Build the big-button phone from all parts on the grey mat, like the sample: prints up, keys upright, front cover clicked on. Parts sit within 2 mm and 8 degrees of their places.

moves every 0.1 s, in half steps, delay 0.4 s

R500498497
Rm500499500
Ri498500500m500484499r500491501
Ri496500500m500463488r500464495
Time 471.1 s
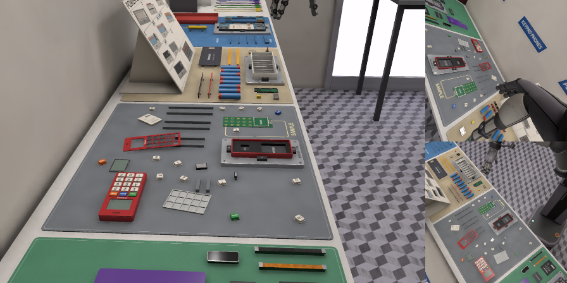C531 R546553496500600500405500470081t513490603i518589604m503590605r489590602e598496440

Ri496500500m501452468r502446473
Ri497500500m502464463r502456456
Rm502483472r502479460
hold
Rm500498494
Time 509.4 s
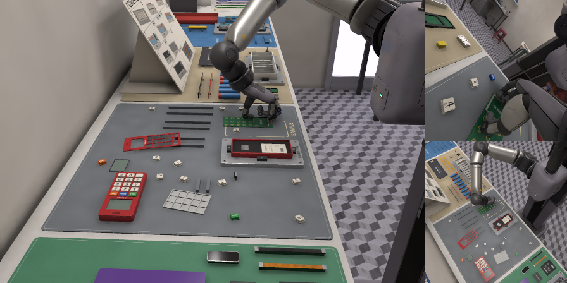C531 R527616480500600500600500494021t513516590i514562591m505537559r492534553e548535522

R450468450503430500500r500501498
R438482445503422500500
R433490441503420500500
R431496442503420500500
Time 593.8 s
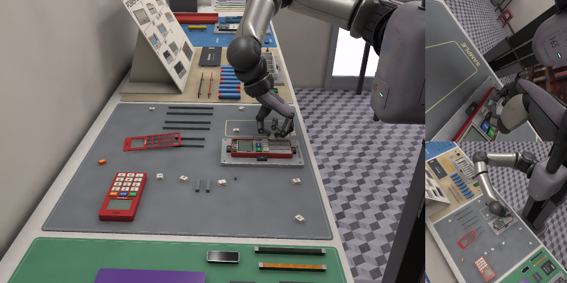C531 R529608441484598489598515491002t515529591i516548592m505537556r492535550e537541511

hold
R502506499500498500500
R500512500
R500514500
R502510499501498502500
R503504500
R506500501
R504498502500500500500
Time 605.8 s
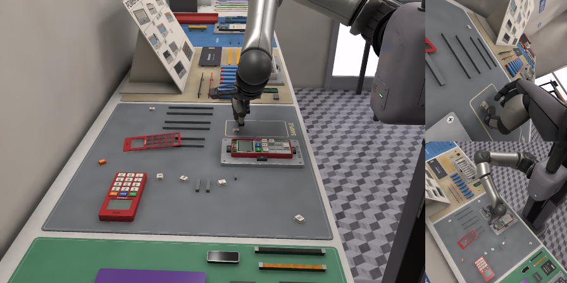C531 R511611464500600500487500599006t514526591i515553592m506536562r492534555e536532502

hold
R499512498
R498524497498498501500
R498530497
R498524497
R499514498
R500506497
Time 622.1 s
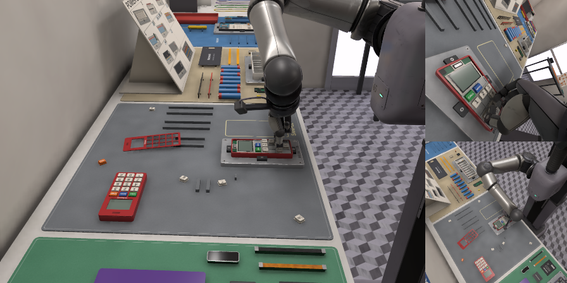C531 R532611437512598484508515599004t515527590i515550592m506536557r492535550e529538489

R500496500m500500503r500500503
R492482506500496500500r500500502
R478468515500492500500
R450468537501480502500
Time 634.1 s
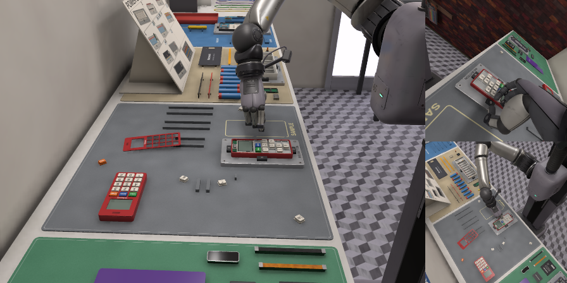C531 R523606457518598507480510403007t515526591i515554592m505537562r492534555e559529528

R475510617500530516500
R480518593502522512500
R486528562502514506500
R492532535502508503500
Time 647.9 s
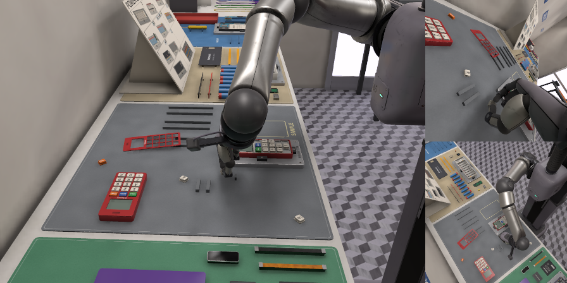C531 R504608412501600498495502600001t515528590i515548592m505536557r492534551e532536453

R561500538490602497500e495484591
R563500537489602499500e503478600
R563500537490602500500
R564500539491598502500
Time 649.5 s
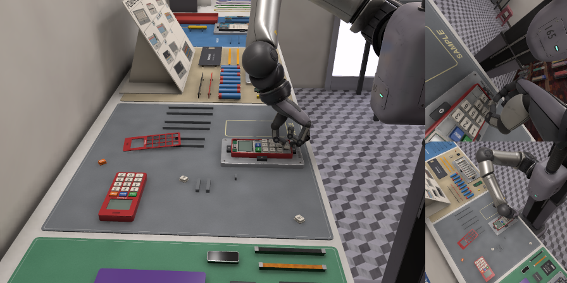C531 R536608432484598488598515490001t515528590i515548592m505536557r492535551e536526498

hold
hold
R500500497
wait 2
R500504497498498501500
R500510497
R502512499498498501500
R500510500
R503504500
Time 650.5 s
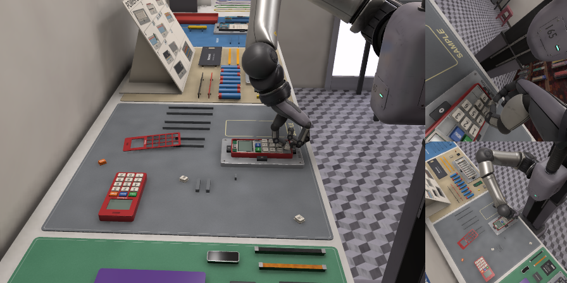C531 R536609431484598488598515491001t515528590i515548592m505536557r492535551e536526498

R504502502
hold
R504498502
hold
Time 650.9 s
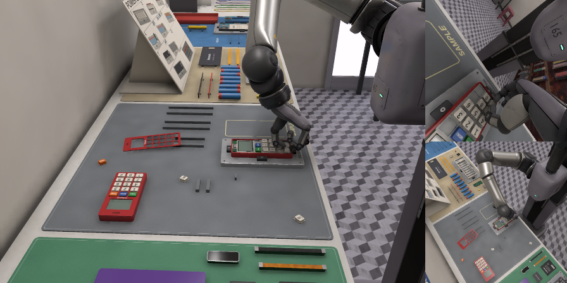C531 R536611431483598487598516492001t515528590i515548592m505536557r492535551e536527498

R503498500
hold
hold
hold
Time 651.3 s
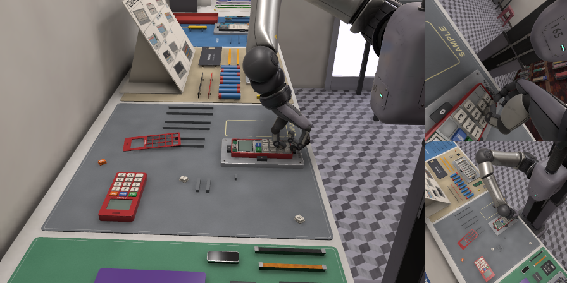C531 R537611432483598487598516492001t515528590i515548592m505536557r492535551e536527498

Rt500502499i500499499
Rt501500500i500499500
Rt500498500i500502500
Rt500497500i500503500
Ri500505500m500500501
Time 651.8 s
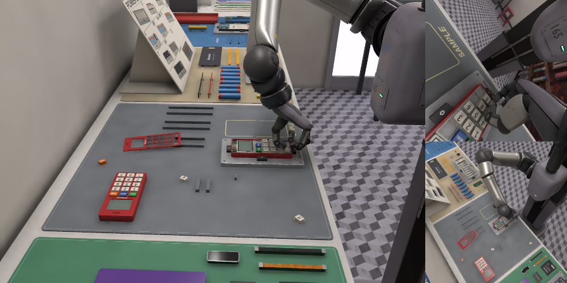C531 R537611432483598487598516492001t515528590i515548592m505536557r492535551e536527498

Rm500500503r500499502
Rm500500504r500499504
Rm500500504
Rr500500503
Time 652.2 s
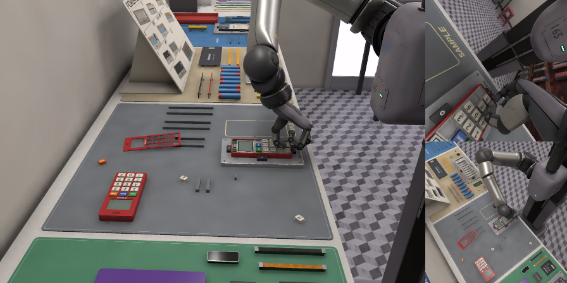C531 R537611432483598487598516492004t515527590i515551592m505536557r492535551e536527498

Rm500500502
R502492499r500500501
R502478499
R502462499
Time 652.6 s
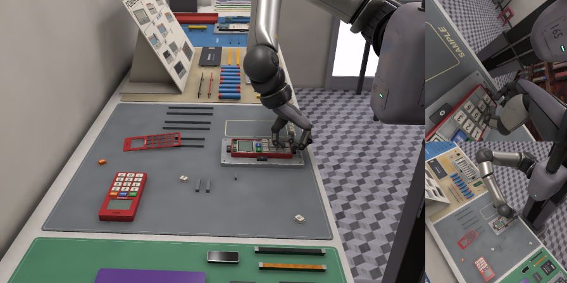C531 R537611432483598487598516492007t515525590i515554592m505536561r492534554e536527498

R502448499
R502446499
R502450499
R500464497
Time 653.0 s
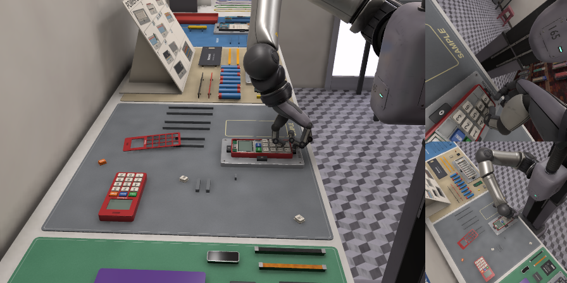C531 R537609432483598487598516492007t515525590i515554592m505536562r492534555e536527498

hold
R499492498
hold
hold
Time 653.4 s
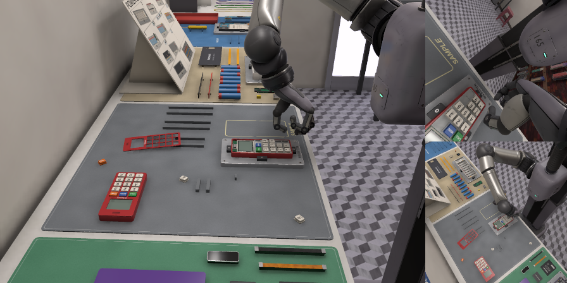C531 R537599432483598487598516492007t515525590i515554592m505536562r492534555e539522501

hold
B500503498
B502512494
B504524487
B507537480
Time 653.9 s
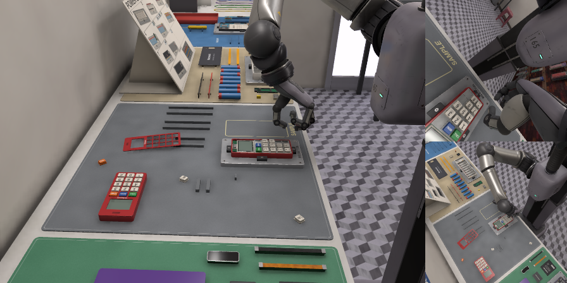C531 R537598432483598487598516492007t515525590i515554592m505536562r492534555e540522501

B509548474
B511556469
B512562465
B513565463
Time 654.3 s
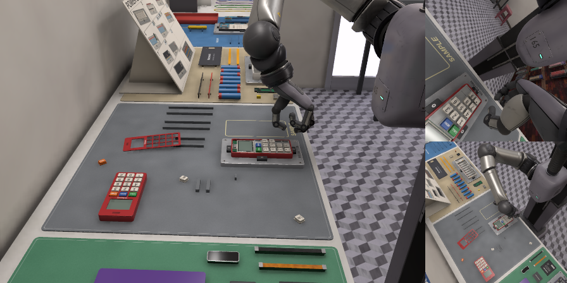C531 R535598426483598488598516488007t515525590i515554592m505536562r492534555e540522494

B514566463
B513563465
B512558468
B510551472
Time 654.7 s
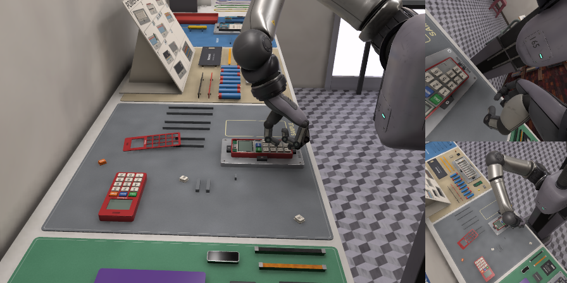C531 R528598409482598489596516479007t515525590i515554592m505536562r492534555e540522477

B508541477
B505530483
B503517490
hold
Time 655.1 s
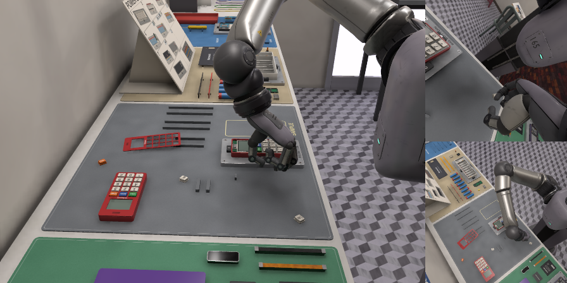C531 R519598392481598491594516470007t515525590i515554592m505536562r492534555e538522459

hold
hold
hold
hold
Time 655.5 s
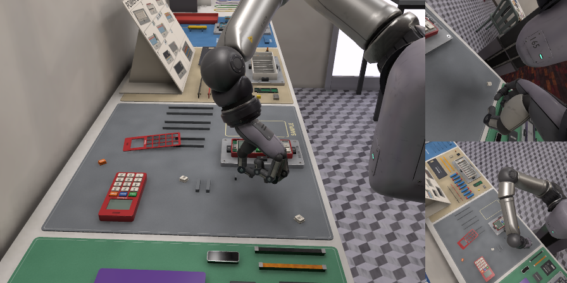C531 R516598387481598492593516467007t515525590i515554592m505536562r492534555e536522453

R482500507500504500500
R464502519502510499500
R437506533500526497500
R414508540502544496500
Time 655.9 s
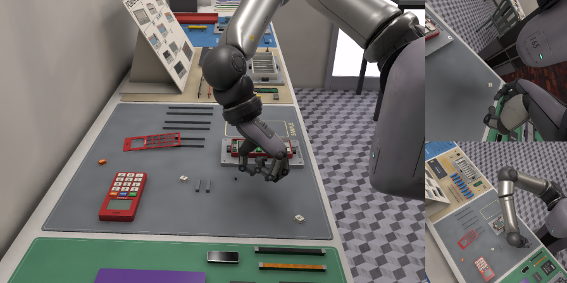C531 R516598388481598492593516467007t515525590i515554592m505536562r492534555e537522453

R399508547501564494500
R393508552502576493500
R392508553501584492500e497534518
R393508552499588493500e495546522
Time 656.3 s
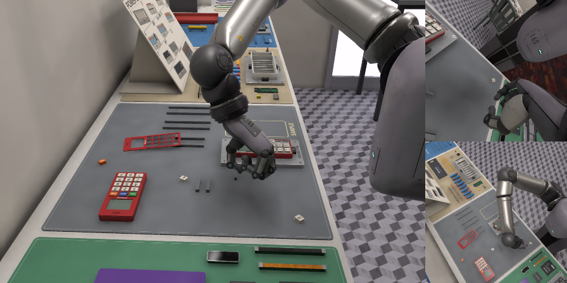C531 R507599392481598494588514455007t515525590i515554592m505536562r492534555e536524455

R397508551498592494500e495548522
R399508550498592494500e497538515
R401508549497592492500e495534509
R402508547495592494500e492526503
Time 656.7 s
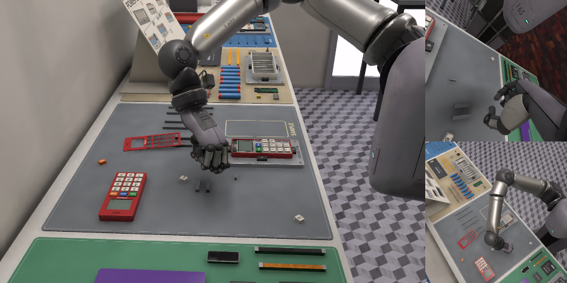C531 R491600400485599502564511424007t515525590i515554592m505536562r492534555e535527456

R401508549493592495500e491528502
R400506551495592497500e489528499
R397508551493590498500
R396506552493588498500
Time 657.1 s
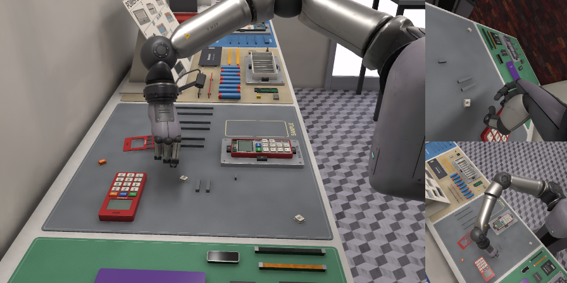C531 R474602409492600506515508401007t515525590i515554592m505536562r492534555e534535459

R397508551493582501500
R403508549494572502500e468528469
R416514542497560502500
R432522534497546502500
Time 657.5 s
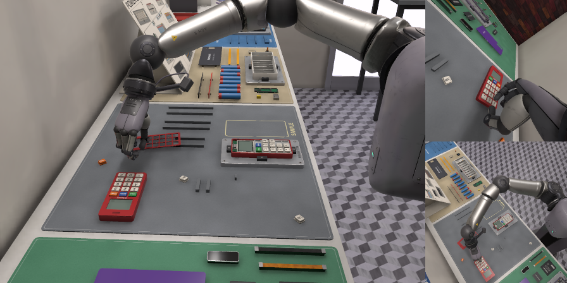C531 R454604420499600504456503410007t515525590i515554592m505536562r492534555e531541458

R455528521498530501500
R476530509498518501500
R491522502
hold
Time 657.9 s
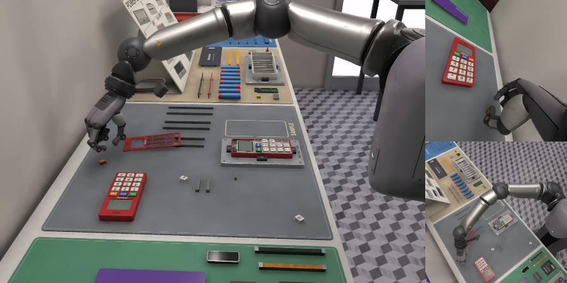C531 R440606427501600501428501431007t515525590i515554592m505536562r492534555e527544453

hold
hold
hold
hold
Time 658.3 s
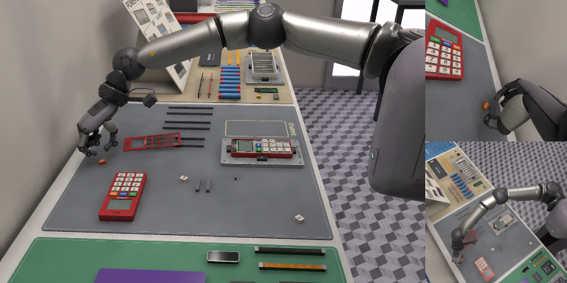C531 R436611429500600500420500439007t515525590i515554592m505536562r492534555e524549450

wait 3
R503498498
hold
hold
R502498499
hold
hold
R502510496
R502522493501502502500
R502528493
R501524494
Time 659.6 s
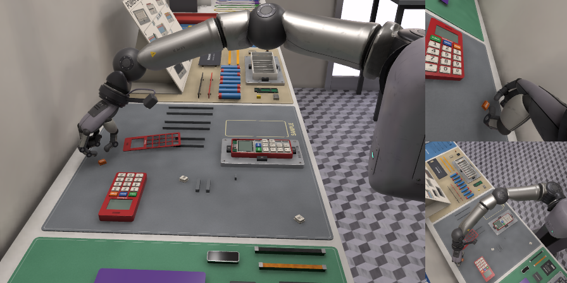C531 R436611429500600500421500439007t515525590i515554592m505536562r492534555e524549450

R502514496
hold
hold
R502498499
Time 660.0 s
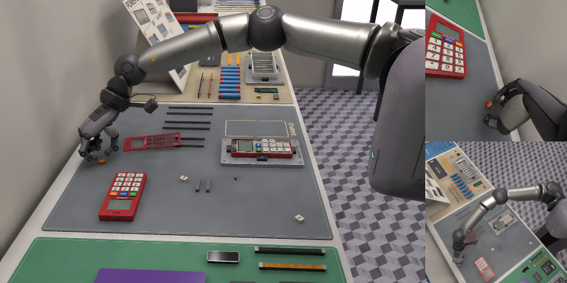C531 R436614429500600500420500440007t515525590i515554592m505536562r492534555e524551450

hold
Rt500504500i500495500
hold
Ri500495500
Rt500498500i500498499
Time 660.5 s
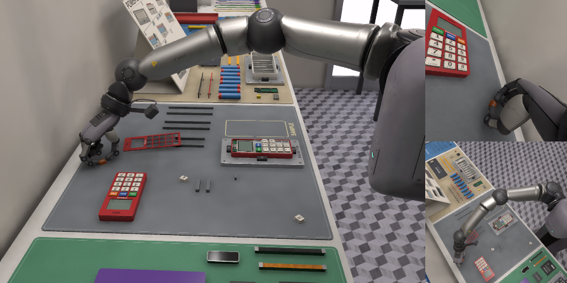C531 R436616429499600500420500440007t515525590i515554592m505536562r492534555e524551450

Rt500501499i500497498m500500499r500500499
Ri501497498m500500497r500500497
R502494499t501503499
R503476498m500500497
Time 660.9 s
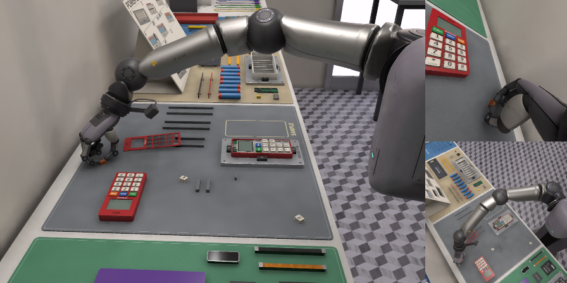C531 R436616429499600500420500440003t514527591i515550593m505536562r492534555e524551450

R510456500500496500500t500504498i500497499m500500497r500500498
R538442503500488503500
R576442509499478506500r500501498
R616458515499468506500
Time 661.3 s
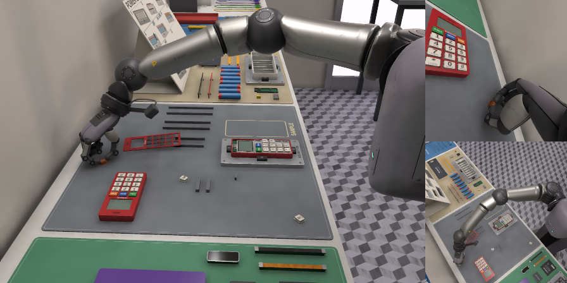C531 R436616429499600500420500440003t515527591i516549592m506536560r492534553e524551450

R643478519499462508500
R657492521496456508500
R661498520496452511500
R661498520495448509500
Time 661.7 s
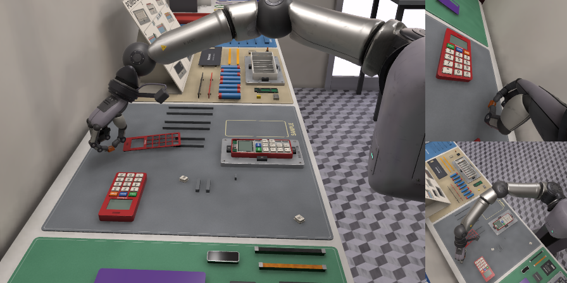C531 R446606430497600500427498432003t514527590i515550592m506536557r492535551e533542460

R661498520495446509500
R661498520493448508500
R660498521493450508500
R654500520493454508500
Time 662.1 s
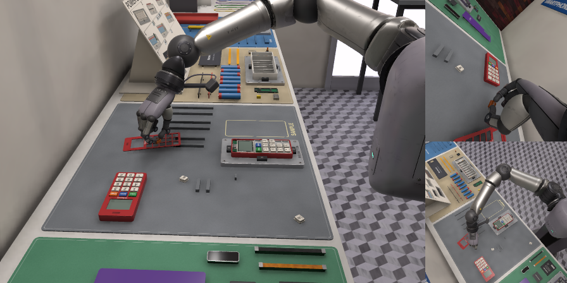C531 R472605434491600497448493415003t514527590i515550592m506536557r492535550e554542476

R644500521494460505500
R623502517495468504500
R602506513496476501500
R573514508497484500500
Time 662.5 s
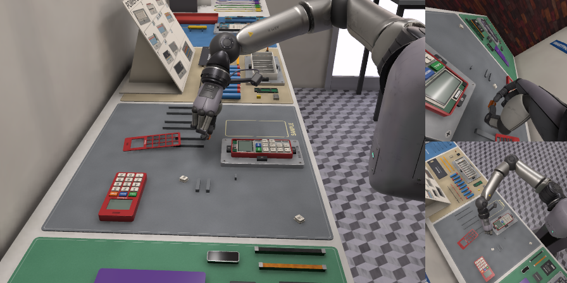C531 R496605437487599491472488405003t514527590i515550592m506536557r492535550e572546482

R548518505499490498500
R522516503
hold
hold
